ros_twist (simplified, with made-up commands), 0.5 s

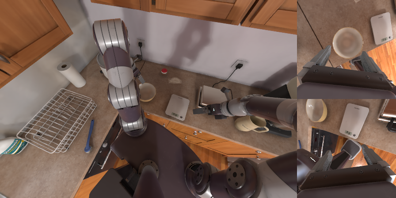R 350 -63 297, 1 41 -91, 70 -66 -29, 94. L 341 413 246, 29 -18 -94, -24 -96 11, 94. Camera -7 43 820, 38 31 -87, 63 -78 0

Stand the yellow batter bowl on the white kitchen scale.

right_twist: {linear: {x: 0.000, y: 0.001, z: 0.001}, angular: {x: 0.00, y: 0.00, z: 0.00}}
right_gripper: {position: 0.094}
left_twist: {linear: {x: -0.005, y: 0.019, z: -0.038}, angular: {x: -0.08, y: -0.12, z: 0.10}}
left_gripper: {position: 0.068}
